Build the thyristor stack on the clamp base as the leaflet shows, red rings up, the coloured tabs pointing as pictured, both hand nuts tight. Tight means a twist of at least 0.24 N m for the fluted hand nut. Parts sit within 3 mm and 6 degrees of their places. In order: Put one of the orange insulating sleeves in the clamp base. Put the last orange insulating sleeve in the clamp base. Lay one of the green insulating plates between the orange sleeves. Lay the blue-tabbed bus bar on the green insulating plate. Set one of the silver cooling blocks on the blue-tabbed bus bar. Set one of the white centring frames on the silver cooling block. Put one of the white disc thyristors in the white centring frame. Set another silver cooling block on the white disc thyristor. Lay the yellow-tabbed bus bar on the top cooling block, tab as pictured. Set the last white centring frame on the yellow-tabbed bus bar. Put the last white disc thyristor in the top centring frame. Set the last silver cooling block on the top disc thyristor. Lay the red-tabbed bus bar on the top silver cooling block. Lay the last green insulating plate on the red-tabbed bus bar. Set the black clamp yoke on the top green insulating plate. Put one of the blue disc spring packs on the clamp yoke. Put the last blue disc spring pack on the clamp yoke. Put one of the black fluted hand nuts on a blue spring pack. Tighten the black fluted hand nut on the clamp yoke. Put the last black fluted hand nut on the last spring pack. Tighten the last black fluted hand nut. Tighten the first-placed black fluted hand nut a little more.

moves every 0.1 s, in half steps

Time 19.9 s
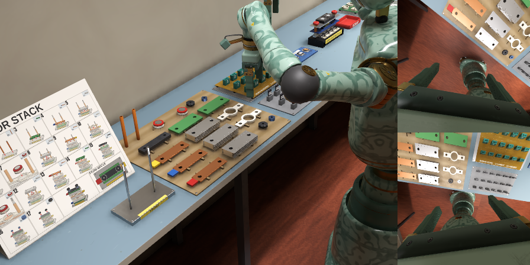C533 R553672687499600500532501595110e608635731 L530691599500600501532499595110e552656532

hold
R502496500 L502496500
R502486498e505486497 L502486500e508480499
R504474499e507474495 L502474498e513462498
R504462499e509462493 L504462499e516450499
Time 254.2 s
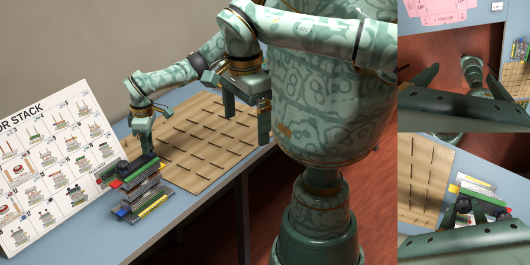C533 R445728577498600500475499403035e487688635 L514642465499600500452499588110e583599445

R502500500500618500500
R502500500500616500500
R502500500500614500500e494496499
R502500500500616500500
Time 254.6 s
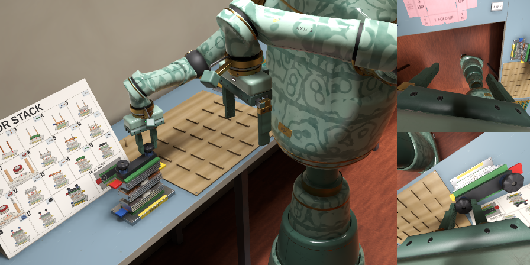C533 R445728577499600501416499446035e486687636 L514642465499600500452499588110e583599445

R502500500500618500500
R500500500500618502500e496494501
R500500500500616502500
R500500500500616502500
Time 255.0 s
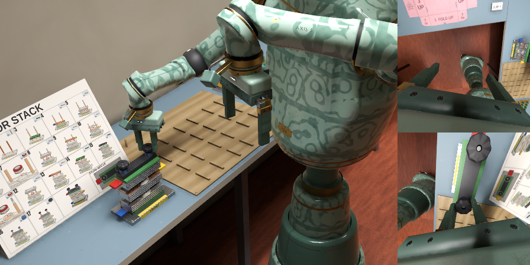C533 R445728577501600501407500538035e485686636 L514642465499600500452499588110e583599445

R500500500502616502500e495496503
R500500500502614502500
R500500500502616502500
R500500502502618502500e499494504
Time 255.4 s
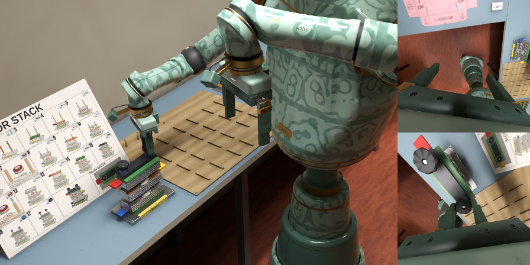C533 R445728577502600501467500594035e483684637 L514642465499600500452499588110e583599445

R500500502502616502500
R500500502502616502500
R500500502502616502500e497496506
R500500502502616500500
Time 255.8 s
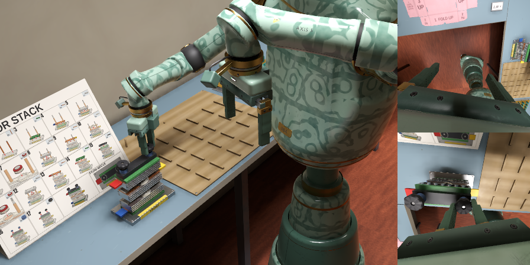C533 R445728577502600499550500587035e483683638 L514642465499600500452499588110e583599445

R500500502502608500500
R500500502502568500500
R500500502502526500500
hold
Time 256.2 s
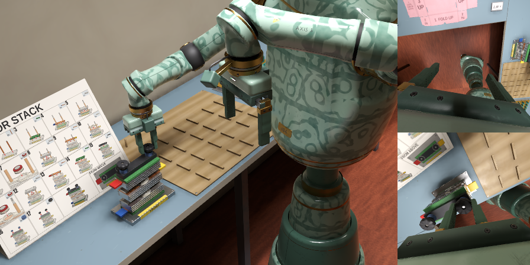C533 R445728577501600498586500551035e483682640 L514642465499600500452499588110e583599445

hold
R500500502502452500512e503506494
R499500504502404500500
R502500502502382498500
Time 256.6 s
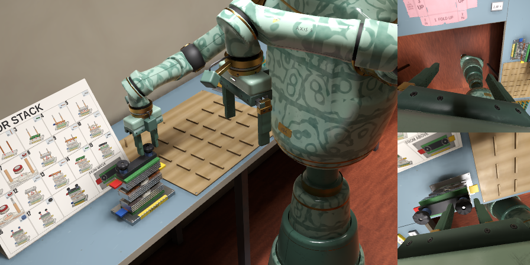C533 R445728577501600499564500577047e483683639 L514642465499600500452499588110e583599445

R502498500500380498500e504508490
R502498498500380500500
R502500500500382500500
R500500502500382500500e503506492
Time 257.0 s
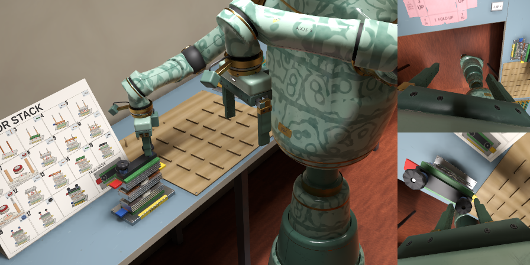C533 R445728577501600501483500598047e484684638 L514642465499600500452499588110e583599445

R500500502500382498500
R500500500500382498500e505510493
R500498500500380500500
R500498498500380500500
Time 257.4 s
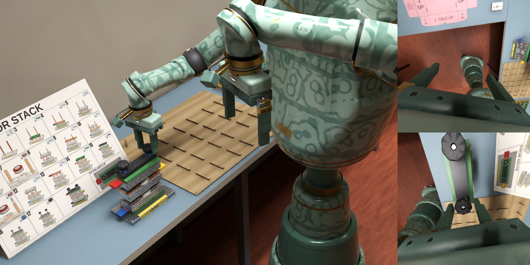C533 R445728577501600501413500550047e485686636 L514642465499600500452499588110e583599445

R500498500500382500500e507508495
R500500500500382500500
R500500500500382500500
R500500500500382500500e507508497
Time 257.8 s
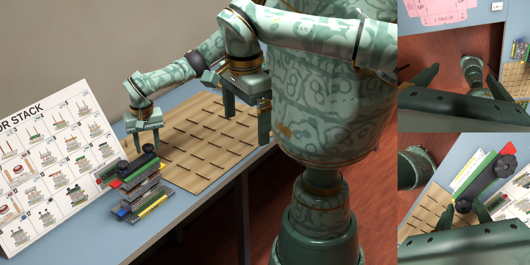C533 R445728577499600501406500466047e486687636 L514642465499600500452499588110e583599445

R500500500500380500500
R502500500500382500500e509508497
R502498500500382500500
R500498500500382500500e505506497
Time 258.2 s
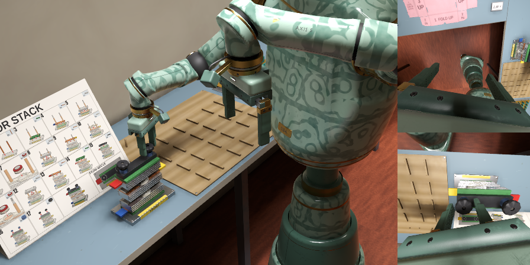C533 R445728577498600500465499406047e487689635 L514642465499600500452499588110e583599445

R500498500500380500500
R500500500500380498500e505506495
R500500500500380500500
R502500498500380500500
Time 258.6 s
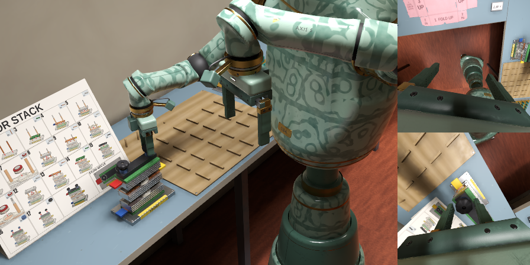C533 R445728577499600499549499413047e488690635 L514642465499600500452499588110e583599445

R502500500500388500500e503504496
R500498500500430500500
R502500500500474500460
R500498500500496500460
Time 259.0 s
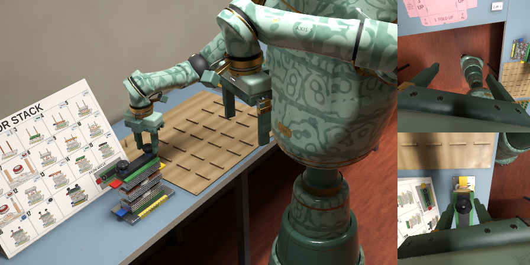C533 R445728577499600498587500451042e488690634 L514642465499600500452499588110e583599445

R500500500500500500460
R500498500500500500490
R500498500500508500490
R500498500500550500490
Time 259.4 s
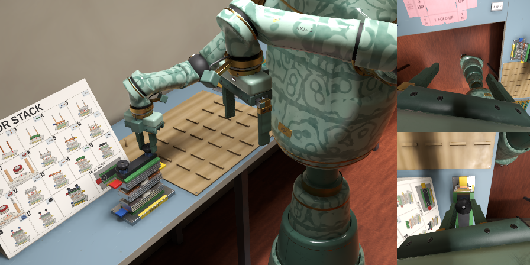C533 R445728577500600498586500449033e488690634 L514642465499600500452499588110e583599445

R500498500500594500500e500500502
R500498502500616502500
R500498502500618502500
R500498502500618502500e498496502
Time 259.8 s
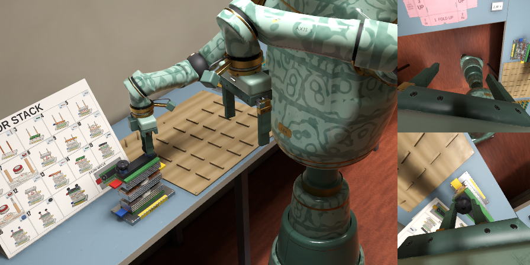C533 R445729577498600499528499404033e488689635 L514642465499600500452499588110e583599445

R500500500500620500500
R500500500500620500500
R500500502500620502500e496496501
R500500502500620502500
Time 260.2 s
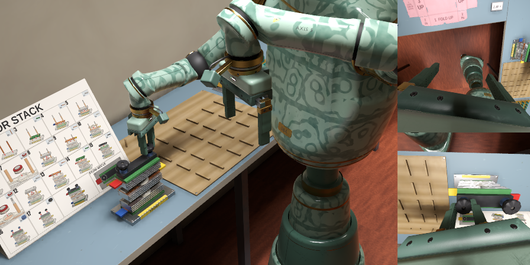C533 R445729577499600500444500417033e487688635 L514642465499600500452499588110e583599445

R500500502500620502500
R500500502502618502500e496496499
R500500500502618502500
R500500500502620502500
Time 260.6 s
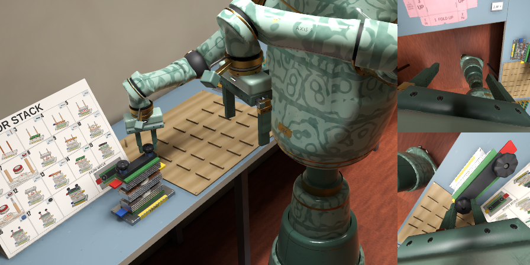C533 R445729577500600501401500489033e486687635 L514642465499600500452499588110e583599445

R500500500502620502500e495494503
R500500502502620502500
R500500502502618502500
R500500502502618502500e495494503
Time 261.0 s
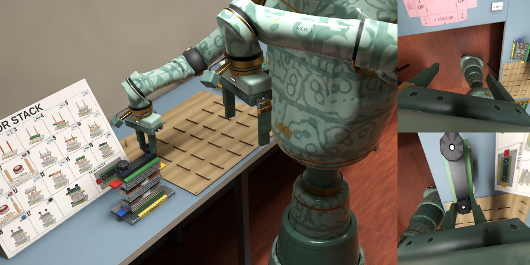C533 R445729577502600501428501570033e484685637 L514642465499600500452499588110e583599445

R500500502502620502500
R500500502504622503500
R500500502504618501500e495494503
R500500502504620501500
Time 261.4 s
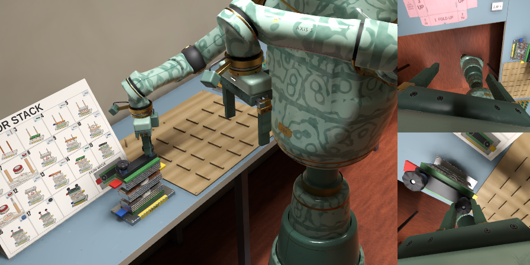C533 R445729577502600499507501600033e484684638 L514642465499600500452499588110e583599445

R500500502504620501500
R500500502502618500500e498494502
R500500502502612500500
R500500502502572498500
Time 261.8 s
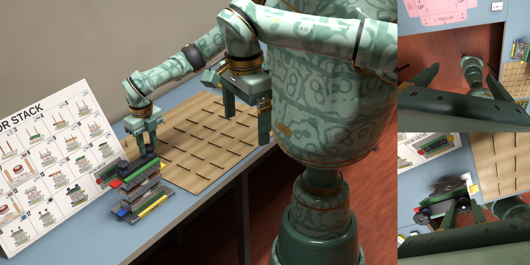C533 R445729577501600498580500560033e483683639 L514642465499600500452499588110e583599445

R500500502502526498500
hold
hold
R502500502502454498514
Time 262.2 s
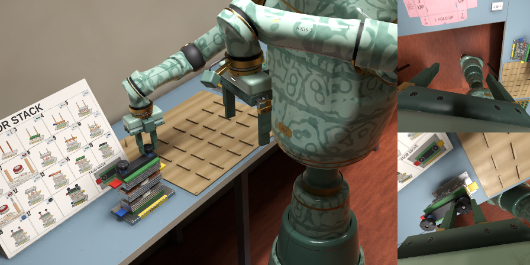C533 R445729577501600498586500551033e483683639 L514642465499600500452499588110e583599445

R502500502502406498500e501506494
R500500502500386498500
R500500500500384498500
R502498500500382498500e506508491
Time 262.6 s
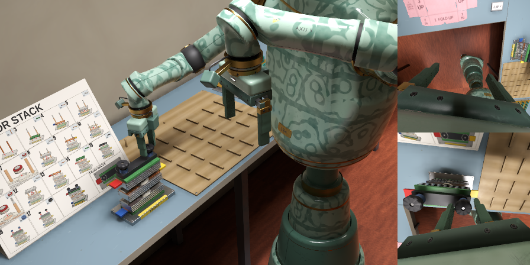C533 R445729577502600500529500596047e483683638 L514642465499600500452499588110e583599445

R502498500500382500500
R500500500500384500500
R500500500500384500500e503506494
R500498500500384498500
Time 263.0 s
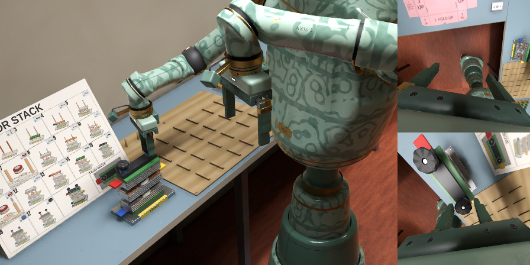C533 R445729577501600501446500584047e484685637 L514642465499600500452499588110e583599445

R502498500500386498500e507510495
R500498500500384500500
R500500500500384500500
R500500502500384500500e507508497
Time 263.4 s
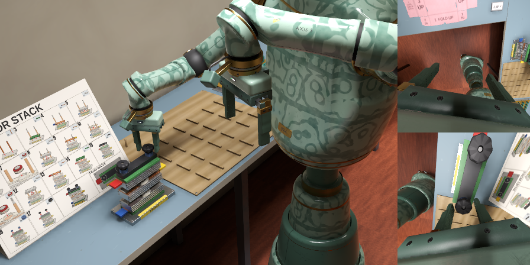C533 R445729577500600502401500516047e485686636 L514642465499600500452499588110e583599445

R500500502500382500500
R500500500500384500500
R500498498500384500500e507506497
R500498500500382500500
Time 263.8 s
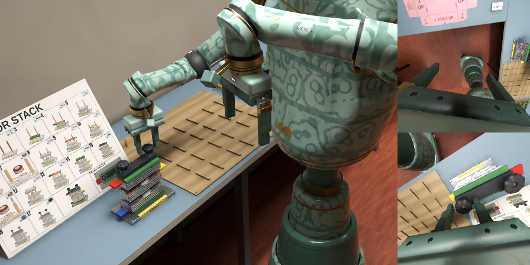C533 R445729577499600501424499436047e486688635 L514642465499600500452499588110e583599445

R502500500500384500500e507508497
R502500500500386500500
R500500500500384500500e505506497
R500498500500384500500
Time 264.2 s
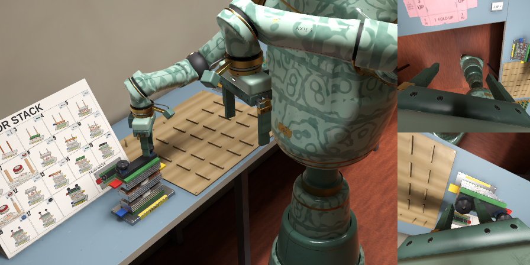C533 R445729577498600499498499400047e488689635 L514642465499600500452499588110e583599445

R502500500500384498500e505504497
R500498500500384500500
R500500500500384500500
R502500500500386500500e503506494
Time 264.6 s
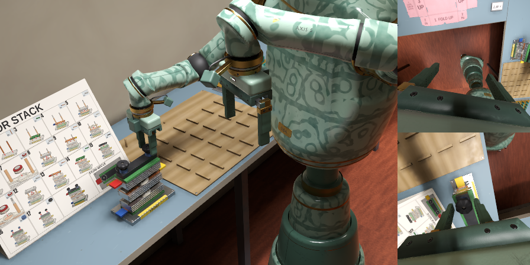C533 R445729577499600498574499432047e488689635 L514642465499600500452499588110e583599445

R502500500500390500500
R502500500500430500500
R500498500500474500460
R500498500500496500460
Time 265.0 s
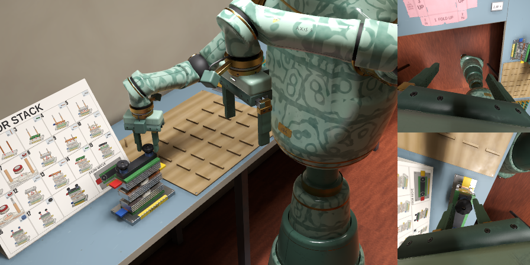C533 R445729577500600498598500478033e488690634 L514642465499600500452499588110e583599445

R500498500500500500467
hold
R500498500500508500500
R500498500500548500500
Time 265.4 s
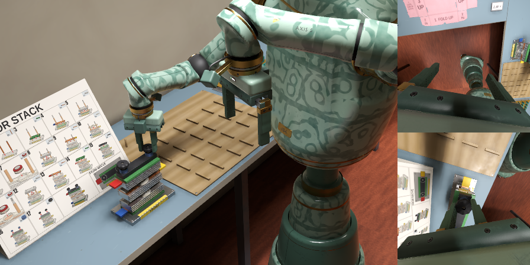C533 R445729577500600498596500473033e488690634 L514642465499600500452499588110e583599445

R500498500500590500500e500500500
R500500500500612500500
R500500500500616500500
R500500500500616502500e498498502
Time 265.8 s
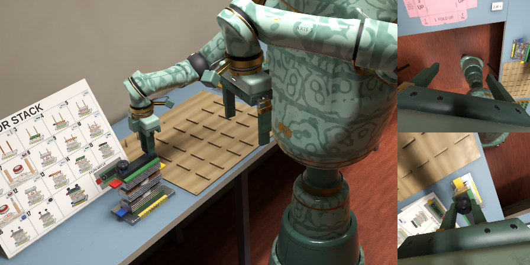C533 R445729577499600499547499412033e488689635 L514642465499600500452499588110e583599445

R500500502500616502500
R500500502500616502500
R500500502502616502500e498498500
R500500502502618502500
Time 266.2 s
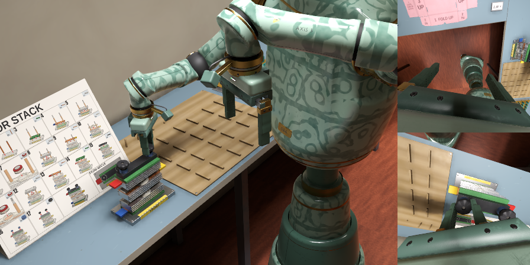C533 R445729577499600500465499406033e487689635 L514642465499600500452499588110e583599445

R500500502502618502500
R500500502502616502500e496496499
R500500502502616502500
R500500502502616502500
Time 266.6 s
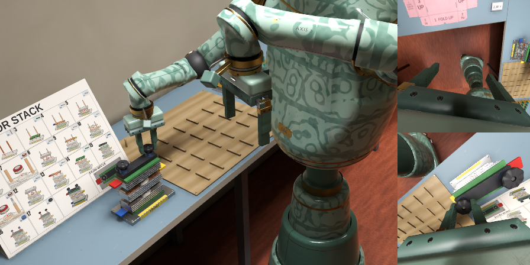C533 R445729577499600501407500464033e486688635 L514642465499600500452499588110e583599445

R500500502502616502500e496494499
R500500502502616502500
R500500502502616502500
R502500502502618502500e493494503
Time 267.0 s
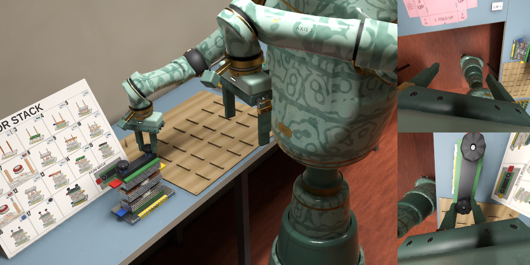C533 R445729577501600501412500547033e485686636 L514642465499600500452499588110e583599445

R502500502502618502500
R502500502502614500500e496496501
R502500502502616500500
R502500502504616501500
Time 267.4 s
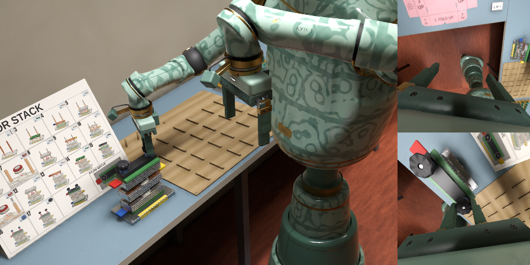C533 R445729577502600500476501597033e484685637 L514642465499600500452499588110e583599445

R502500502504618501500e495494503
R502500502502618500500
R502500502502610500500
R502500502502570500500
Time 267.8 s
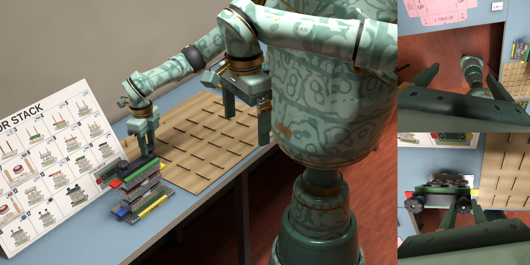C533 R445729577501600499550500586035e484684638 L514642465499600500452499588110e583599445

R500500502502532500500
hold
hold
R500500502500502498512
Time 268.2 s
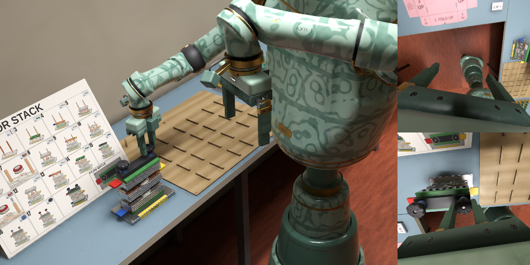C533 R445729577501600499556500583035e483683639 L514642465499600500452499588110e583599445

hold
hold
hold
R500494498500494500500
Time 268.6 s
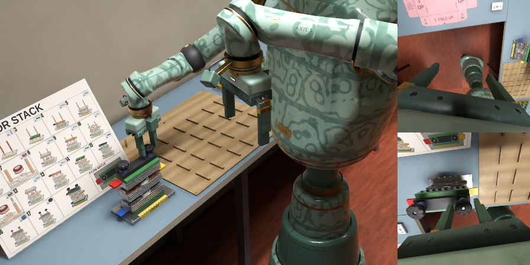C533 R445729577502600499556499583047e483683638 L514642465499600500452499588110e583599445

R497472495500452500500e493494491
R488452486500408500500e486488477
R461462455500384500500e479490433
R434486424500382500500e478492391
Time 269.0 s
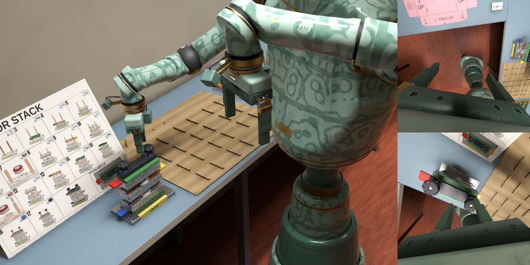C533 R440722571502600500494500600047e480681632 L514642465499600500452499588110e583599445

R428506412500382500500
R434516422502380500500
R461528455500382502500
R486536485500382502500
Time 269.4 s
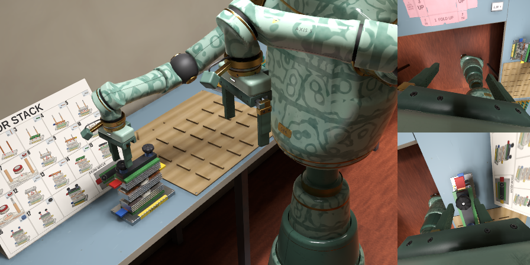C533 R428727558502600502419500559047e477678610 L514642465499600500452499588110e583599445

R498528502500382502500
R500512502498380502500
R500502500498380500500
R500500500500382500500
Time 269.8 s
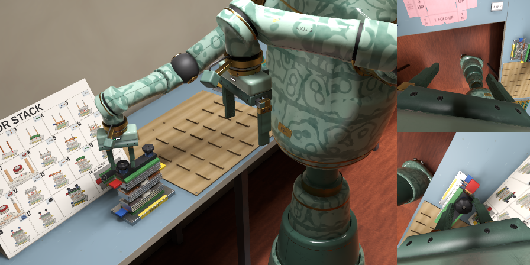C533 R428729558499600501403500477047e477678611 L514642465499600500452499588110e583599445

R500498500500382500500
R500500500500380500500
R500500500500382500500
R500498500500382500500
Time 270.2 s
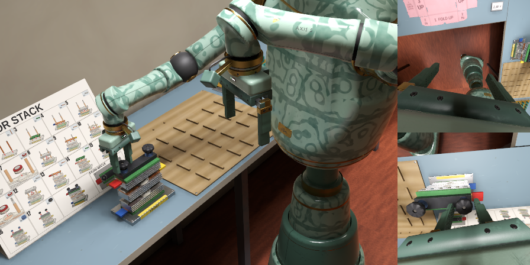C533 R428729558498600500456499410047e477678613 L514642465499600500452499588110e583599445

R502498500502380500500
R502500500502382500500
R500500500500382498500
R500498500500390498500
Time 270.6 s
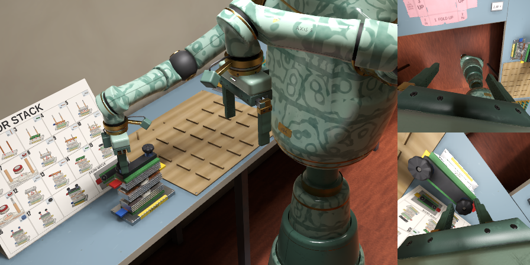C533 R428729558499600499539500408047e476677614 L514642465499600500452499588110e583599445

R500498500500428500500
R502500500500472500460
R502500500500496500460
R502500500500500500465
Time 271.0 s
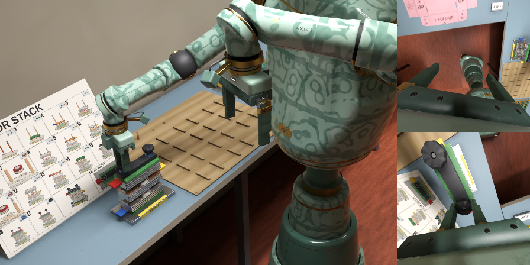C533 R428729558499600499558500419033e476677614 L514642465499600500452499588110e583599445

R500498502
R500498502500508500500
R500498502500548500500
R500500502500592500500
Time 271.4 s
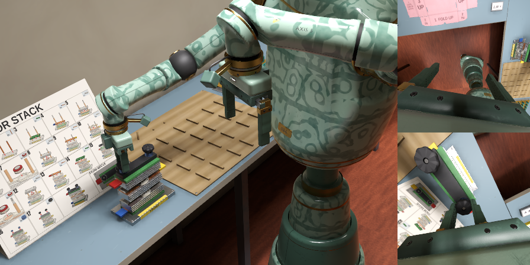C533 R428729558499600499538499408033e476677614 L514642465499600500452499588110e583599445

R500500502500614502500
R500498502500618502500
R499498504500618502500
R499498504500618502500
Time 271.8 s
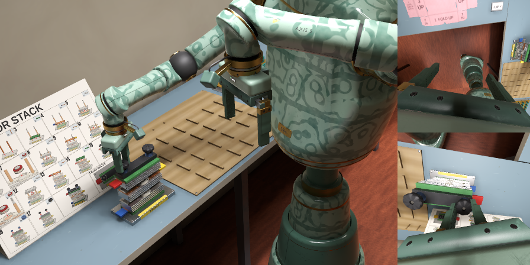C533 R428729557499600500455500411033e476677613 L514642465499600501452499588110e583599445

R499498504500618502500e506508491
R499498504502620502500
R499498504502620502500
R499498504502618502500
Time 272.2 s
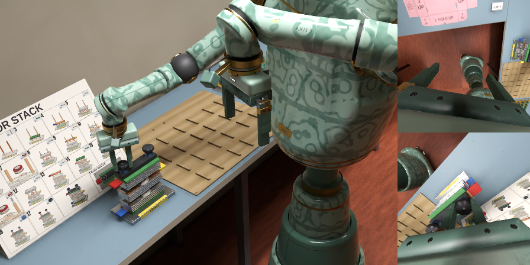C533 R428729557500600501403500476033e477678611 L514642465499600500452499588110e583599445

R501498504502620502500
R501498504502620502500
R501498504502618502500
R501498504502618502500
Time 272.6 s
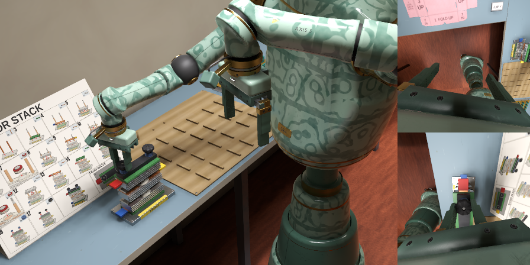C533 R428729557502600501419501558033e478679610 L513642465499600500452499588110e583599445

R501498504502618502500
R501498504502612502500
R502498502502576502500
hold
